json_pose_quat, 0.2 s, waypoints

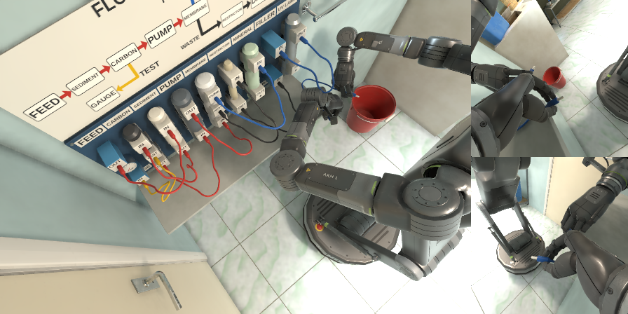R 410 -174 22, -41 -17 -90, -38 93 0, 7, tips 15 35 124, 24 58 126, 6 57 125, -10 43 55, -22 42 51. L 392 -34 14, 0 0 -100, 21 98 0, 13, tips 15 -33 124, 24 -61 125, 7 -61 125, -9 -40 59, -22 -40 53. Base. Camera 151 533 972, 35 -15 -92, -63 -77 -11
{"right": {"position": [0.410, -0.174, 0.022], "rotation": [0.220, 0.188, -0.956, 0.043], "gripper": 0.007, "thumb": [0.015, 0.035, 0.124], "index": [0.024, 0.058, 0.126], "middle": [0.006, 0.057, 0.125], "ring": [-0.010, 0.043, 0.055], "little": [-0.022, 0.042, 0.051]}, "left": {"position": [0.392, -0.034, 0.014], "rotation": [0.002, -0.106, -0.994, -0.002], "gripper": 0.013, "thumb": [0.015, -0.033, 0.124], "index": [0.024, -0.061, 0.125], "middle": [0.007, -0.061, 0.125], "ring": [-0.009, -0.040, 0.059], "little": [-0.022, -0.040, 0.053]}, "base": [0.000, 0.000, 0.000]}

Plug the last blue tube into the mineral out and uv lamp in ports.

{"right": {"gripper": 0.000, "thumb": [0.016, 0.045, 0.121], "index": [0.023, 0.051, 0.124], "middle": [0.006, 0.053, 0.123], "ring": [-0.010, 0.044, 0.055], "little": [-0.021, 0.042, 0.051]}, "left": {"gripper": 0.021, "thumb": [0.015, -0.028, 0.124], "index": [0.024, -0.066, 0.125], "middle": [0.007, -0.066, 0.125], "little": [-0.022, -0.040, 0.054]}}
